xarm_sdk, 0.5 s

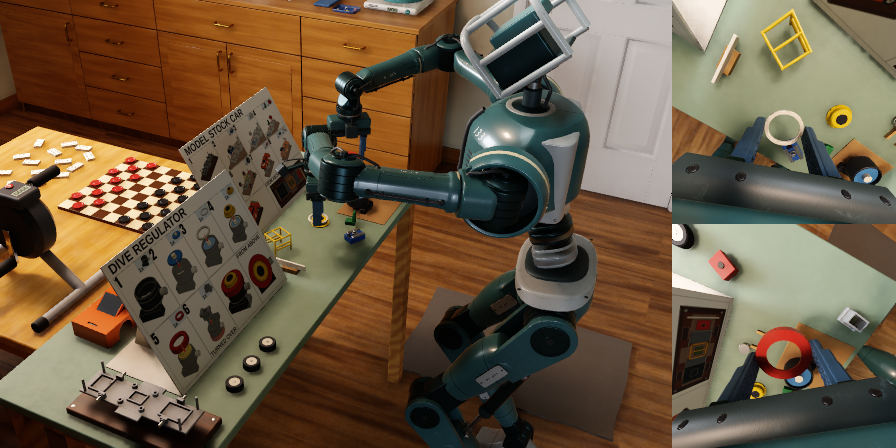R 502 -240 114, 1 0 -100, -87 -50 0, 66. L 490 43 97, -1 -1 -100, 26 -97 0, 49. Base. Camera -35 1532 1090, 26 -80 -54, -95 -31 1
right.set_servo_cartesian([502.1, -239.8, 114.0, -179.7, -0.4, -60.2])
right.set_gripper_position(511)
left.set_servo_cartesian([490.0, 43.3, 96.7, 179.8, 0.5, 14.9])
left.set_gripper_position(378)
base.move(0.0, 0.0, 0.0)

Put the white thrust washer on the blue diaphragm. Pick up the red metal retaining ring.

right.set_servo_cartesian([502.1, -241.1, 113.6, -179.5, -0.3, -60.2])
right.set_gripper_position(434)
left.set_servo_cartesian([490.0, 42.1, 96.6, 180.0, 0.4, 14.8])
left.set_gripper_position(329)
base.move(-7.2, -27.7, -13.4)
